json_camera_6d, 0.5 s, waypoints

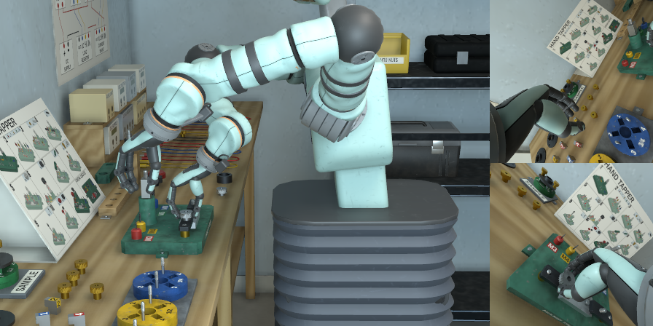R -125 107 1749, 2 97 25, -98 -3 20, 21, tips 14 23 104, 20 57 105, 6 56 105. L -180 41 1418, 1 97 26, 92 9 -38, 19, tips 13 -23 105, 20 -55 105, 5 -55 105. Base. Camera 617, -1 -97 -26
{"right": {"position": [-0.125, 0.107, 1.749], "rotation": [-0.198, 0.246, -0.949, -0.980, -0.032, 0.196], "gripper": 0.021, "thumb": [0.014, 0.023, 0.104], "index": [0.020, 0.057, 0.105], "middle": [0.006, 0.056, 0.105]}, "left": {"position": [-0.180, 0.041, 1.418], "rotation": [0.392, -0.240, 0.888, 0.920, 0.091, -0.381], "gripper": 0.019, "thumb": [0.013, -0.023, 0.105], "index": [0.020, -0.055, 0.105], "middle": [0.005, -0.055, 0.105]}, "base": [0.000, 0.000, 0.000]}

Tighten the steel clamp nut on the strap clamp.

{"right": {"position": [-0.125, 0.106, 1.749], "rotation": [-0.249, 0.255, -0.934, -0.969, -0.054, 0.243], "gripper": 0.006, "thumb": [0.015, 0.030, 0.103], "index": [0.019, 0.051, 0.104], "middle": [0.005, 0.051, 0.103]}, "left": {"position": [-0.181, 0.040, 1.419], "rotation": [0.392, -0.240, 0.888, 0.920, 0.092, -0.381], "gripper": 0.019, "thumb": [0.013, -0.023, 0.105], "index": [0.020, -0.055, 0.105], "middle": [0.005, -0.056, 0.105]}, "base": [0.000, 0.000, 0.000]}
